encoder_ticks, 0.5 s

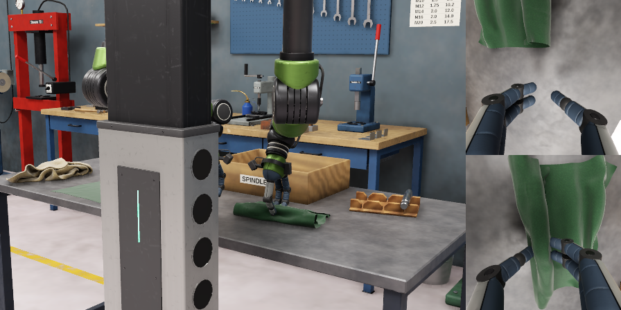R joints -35 -4 85 17 -111 31, 319 -26 37, 10 1 -99, 99 11 10, 22, tips 0 -22 144, 12 17 147, -12 18 147. L joints -14 -24 106 8 -109 17, 270 166 57, 21 1 -98, -98 -3 -21, 23, tips 0 21 146, 12 -19 146, -12 -19 146. Torso joints 839. Base. Camera -1011 -862 458, 79 59 -17, 60 -80 0
1649,2008,3014,2239,784,2399,22,0,-22,144,12,17,147,-12,18,147,1885,1780,3255,2139,803,2241,23,0,21,146,12,-19,146,-12,-19,146,839,0,0,2048

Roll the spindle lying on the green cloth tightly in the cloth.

1665,2038,2970,2238,778,2382,7,0,6,131,12,-8,136,-12,-7,136,1885,1779,3255,2139,804,2241,23,0,21,146,12,-20,146,-12,-19,146,840,0,0,2048
